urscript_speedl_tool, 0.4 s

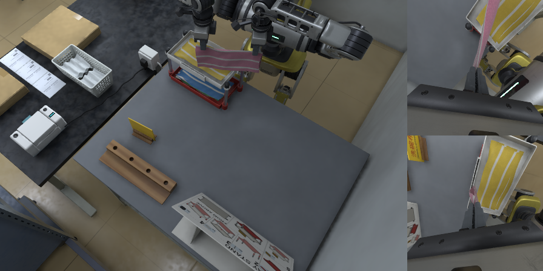R -7 896 827, 0 100 0, 14 0 99, 2. L 185 895 800, 0 100 0, 14 0 99, 3. Base. Camera 1236, -1 89 45, 100 1 0

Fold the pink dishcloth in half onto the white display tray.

speedl(in_tool([0.005, 0.011, 0.000, 0.00, 0.02, -0.02]), a=5) # right
rq_move(255) # right
speedl(in_tool([0.003, 0.016, 0.000, 0.00, 0.00, -0.03]), a=5) # left
rq_move(243) # left
set_base([0.000, 0.000, 0.000])
